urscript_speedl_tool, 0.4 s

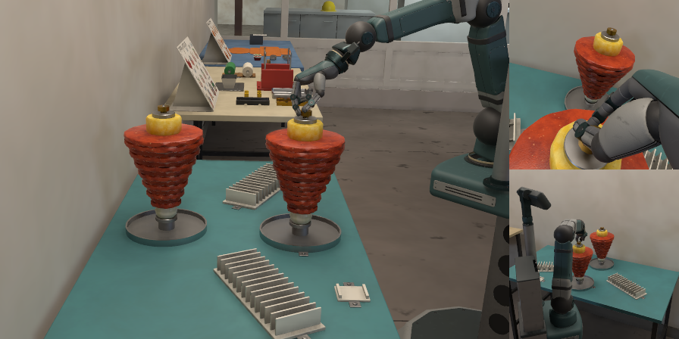R 133 328 1458, -11 89 -44, -97 0 23, 0, tips 29 48 117, 16 63 124, 7 44 63. Base. Camera 665, 1 31 95, 100 -2 0

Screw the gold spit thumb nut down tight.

speedl(in_tool([0.014, 0.002, 0.001, -0.01, 0.02, -0.02]), a=5)
rq_move(255)
set_thumb([0.000, 0.005, 0.001])
set_index([0.002, -0.007, -0.003])
set_middle([0.000, 0.000, 0.000])
set_base([0.000, 0.000, 0.000])
